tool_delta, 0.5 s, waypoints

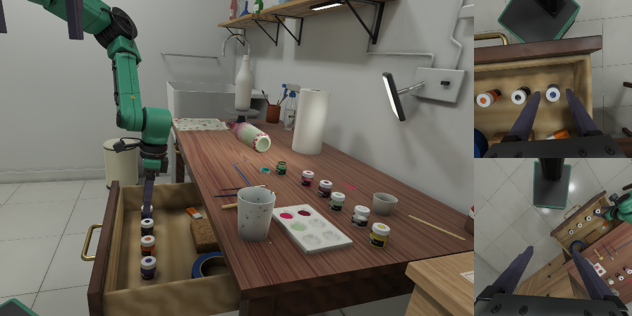R -239 -16 385, 0 100 0, 47 0 88, 80. L -216 394 705, -12 99 -4, -29 0 96, 52. Camera 445, 2 33 94, 100 -7 0

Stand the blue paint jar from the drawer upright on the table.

R500500500 L498500523500499500500
